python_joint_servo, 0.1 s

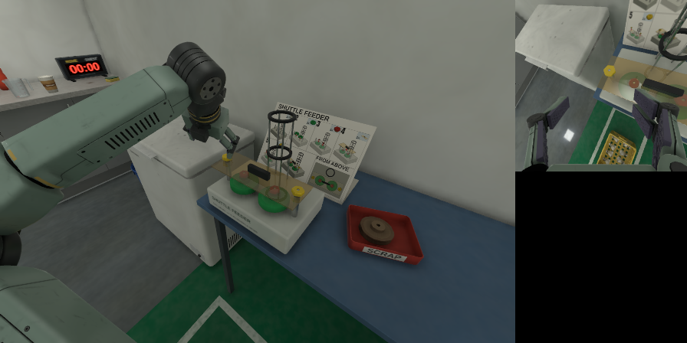R joints -53 108 61 112 91 89 -27, 747 -67 244, 57 -8 -82, -50 -82 -28, 100. Torso joints 621. Base. Camera 239 -27 515, 76 -25 -59, -31 -95 0
arm.servo_j([-0.933, 1.883, 1.065, 1.955, 1.595, 1.554, -0.475])
arm.gripper.move(0.100)
torso.move(0.621)
base.move(0.000, 0.000, 0.000)

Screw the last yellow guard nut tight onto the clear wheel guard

finish()
